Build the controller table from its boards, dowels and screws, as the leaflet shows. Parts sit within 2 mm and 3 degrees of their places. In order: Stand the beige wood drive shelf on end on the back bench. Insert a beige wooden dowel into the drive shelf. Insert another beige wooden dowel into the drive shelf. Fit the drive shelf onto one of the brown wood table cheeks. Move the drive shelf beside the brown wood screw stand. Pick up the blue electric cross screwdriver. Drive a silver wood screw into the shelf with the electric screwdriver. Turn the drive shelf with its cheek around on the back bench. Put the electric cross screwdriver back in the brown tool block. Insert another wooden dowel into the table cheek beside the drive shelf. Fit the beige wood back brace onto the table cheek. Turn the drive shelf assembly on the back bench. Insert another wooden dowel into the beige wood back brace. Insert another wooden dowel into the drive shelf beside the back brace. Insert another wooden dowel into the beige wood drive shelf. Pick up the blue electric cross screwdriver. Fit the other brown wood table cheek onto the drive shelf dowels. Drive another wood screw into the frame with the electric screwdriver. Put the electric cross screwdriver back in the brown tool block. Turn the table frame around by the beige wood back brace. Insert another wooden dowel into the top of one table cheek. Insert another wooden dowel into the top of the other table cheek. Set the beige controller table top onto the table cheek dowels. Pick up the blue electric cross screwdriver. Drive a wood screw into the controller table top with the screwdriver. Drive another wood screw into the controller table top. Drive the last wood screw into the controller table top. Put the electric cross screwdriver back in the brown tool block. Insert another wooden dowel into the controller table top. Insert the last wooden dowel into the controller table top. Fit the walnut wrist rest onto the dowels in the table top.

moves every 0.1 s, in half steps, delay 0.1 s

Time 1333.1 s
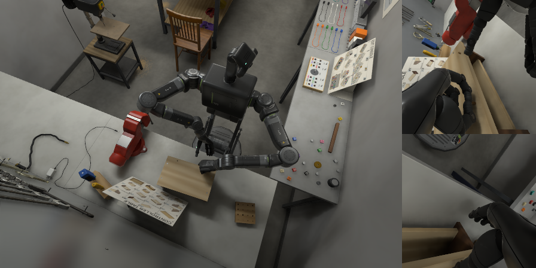C566 R501809356487549414567568529096t515491624i521603625m504603625r487603621l472601604e426731404 L503809331484596477595509470000t517459603i521449604m506455560r490456555l478457550e610753333

Lt500499500i499499502m500501506r500502504l501502504
L500512497t500497499i500500502m500501506r500502505l501502504
L502518496i500501502m500501505r500501504l501502503
L503520494t501497500r500501503l501501503
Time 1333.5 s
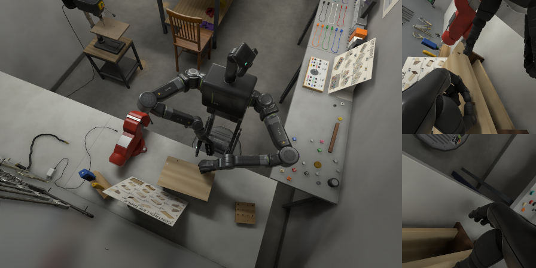C566 R501809356487549414567569528096t515491624i521603625m504603625r487603621l472601604e426731405 L503809331484596477595509470000t517462604i520449604m506456567r490459559l478459554e610753333

L503522494m500500502
L503522494t501496500r500500501
Li499501503r500500501
Lm500500501
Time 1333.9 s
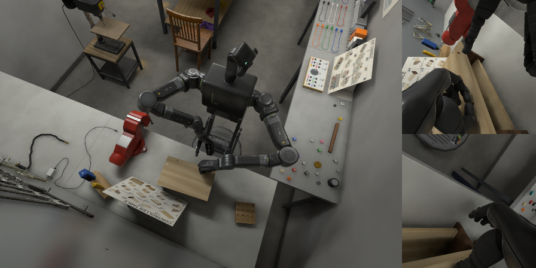C566 R501809357487549414567569528096t515491624i521603625m504603625r487603621l472601604e426731405 L503810331483596477595510470000t517462605i521449603m506456570r490459562l479460556e610754333

hold
Lt501494499i500502503
L503516494
L504508496
L503498497
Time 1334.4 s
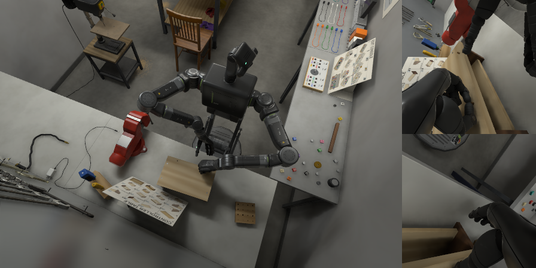C566 R501809357487549414567569528096t515491624i521603625m504603625r487603621l472601604e426731404 L503810331483596477595510470000t517462606i520449603m506456571r490459563l479460557e610754333

L500488497
R500498500 L500478497
L500472500t501496497i500503499
L501476504t501495497i500504498m500500499
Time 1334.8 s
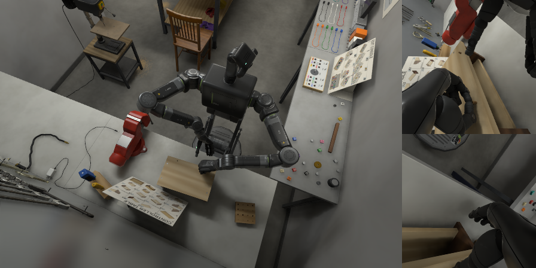C566 R501809356487549414567568529096t515491624i521603625m504603625r487603621l472601604e426731404 L503808330484596478595509470000t517460607i520449607m506456571r490459563l479460557e610753333

Lt501494497i501505498
Lt501494496r500500499
Lt501493496i501506497
Lt501492495i500507496m500500499l500500499
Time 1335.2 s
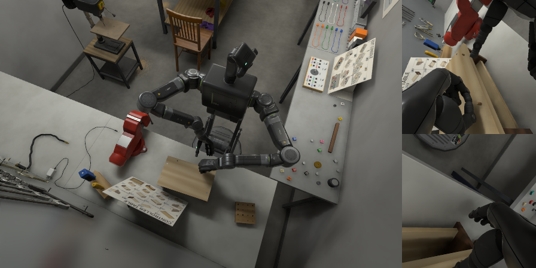C566 R501809356487549414567569529096t515491624i521603625m504603625r487603621l472601604e426731405 L503805330484596477595509470000t517459606i520449607m506456570r490459563l479460557e610751333

L500486503t501492496m500500498r500499499
L500470503t501498498i499501499m500500497r500500497l501499498
L500462503t501499499i497499500m500500497r500500497l501499498
L500464503t500499499r500499498l500499498
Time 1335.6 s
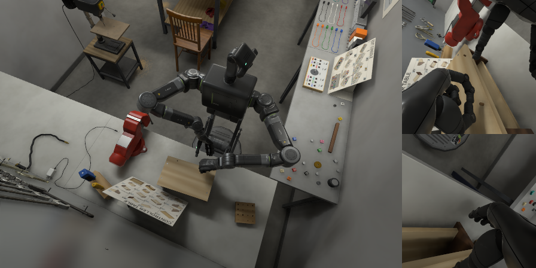C566 R501809356487549414567568529096t515491624i521603625m504603625r487603621l472601604e426731405 L503802330484596478595509470000t517459606i523450607m506456568r490459561l479460555e610750333

L500474503t500498499m500499500r500499500l499500500
Lm500500501r500500501l500500501
hold
hold
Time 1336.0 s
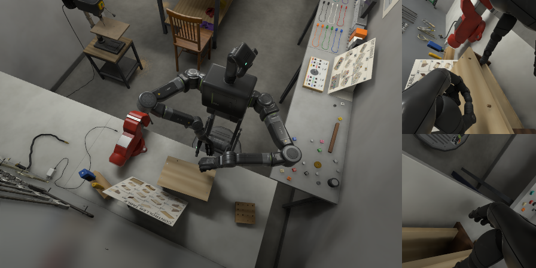C566 R501809356487549414567568529096t515491624i521603625m504603625r487603621l472601604e426731405 L503797331484596477595509470000t517460606i520449607m506456567r490458560l478460554e610748333

Li500501500m500500501
Lt501504506i499493509m500501507r500501502
Lt502521516i497474519m499496530r500504517l502504508
Lt497540518i500455517m498472550r498489547l502502531
Lt496543510i502459506m498448546r495451558l497477550
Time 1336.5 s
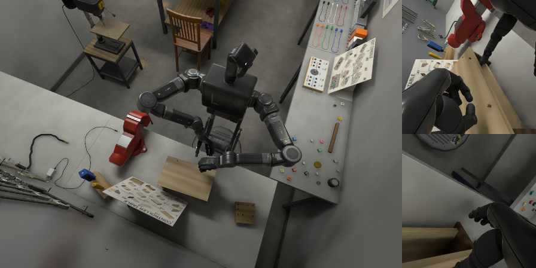C566 R501809356487549414567568529096t515491624i521603625m504603625r487603621l472601604e426731405 L503797331484596477595509470003t518467614i519439619m506458579r490461565l479461557e610748333

Lt498528501m499444525r497439540l491438539
Lt500515497i502489497r499448512l492440516
Lm500484500r501476499l497464496
Lt500503499r501489498l500487494
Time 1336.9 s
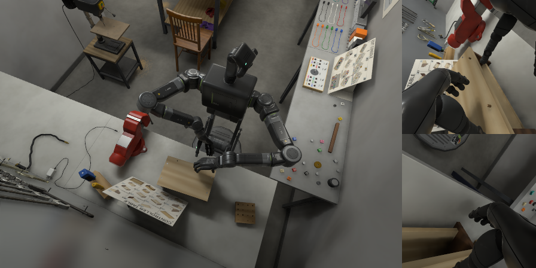C566 R501809356487549414567568529096t515491624i521603625m504603625r487603621l472601604e426731405 L503797330484596477595509470096t515509624i521397625m504399626r487404623l472410609e610748333

R499496501501502499500 L507498502500498500500t500495501i500508501m500504499r500503499l501505502
R492492500503510494500 L523498501503494503500t500489501i500514501m500511499r500510500l500510504
R486486497507520490500 L545498501507488504500t500486501i500515501m500512500r500512500l500511504
R480482494509528486500 L574498502511480506500t500487500i500512500m500513500r500512500l500510501
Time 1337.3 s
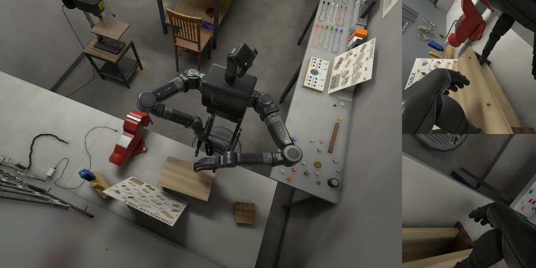C566 R500809356485550415569567527096t515491624i521603625m504603625r487603621l472601604e426731405 L505797330484596478595510472089t515506624i521404625m504400625r487400622l473408608e613749334

R476480492510532485500 L595498501514472506500t500488500i500512500m500513500r500511500l499508499
R475480494510532485500 L608498500517468506500t500488500i500512500m500512500r500512500l499507499e613500558
R473478495510532485500 L615500499517466506500t500488500i500505500m500512500r500512500l500501499e608496571
R470476495510534485500 L616500497517466503500t500496500i500505500m500505500r500505500l500501500
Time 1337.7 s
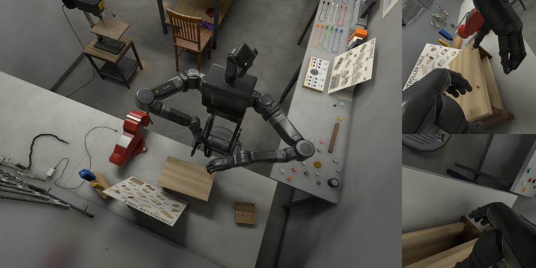C566 R495805355473558423580558516096t515491624i521603625m504603625r487603621l472601604e423730409 L523797330483597484598516491056t515490624i521420625m504417625r487416622l472421609e632750343

R468476495509534486500 L613502497517466503500t500497500m500504500r500504500
R466476496509534486500 L613504497518464502500i500501500m500501500
R463476499507534485500 L615504496517464500500t501486498i500507499m500504499
R465474500507534485500 L612504496517464498500t500498500i500501500m500501500
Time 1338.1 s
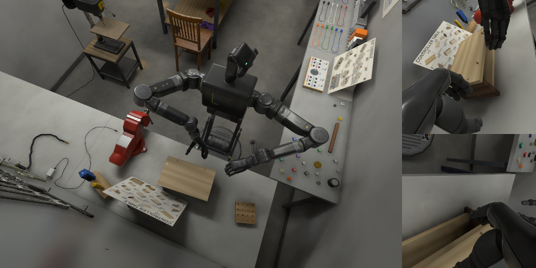C566 R488801354463567436588548499096t515491624i521603625m504603625r487603621l472601604e420728414 L548798330482598491596519518045t515484624i521424625m504424625r487423622l472422609e653750362

R462474500509534486500 L610504497516464496500i500499500
R458474502507534485500 L613504497516464496500
R456472503506534486500 L613506497516464496500e540498600
R456472506505534487500e486490535 L612506499514464495500e530502596
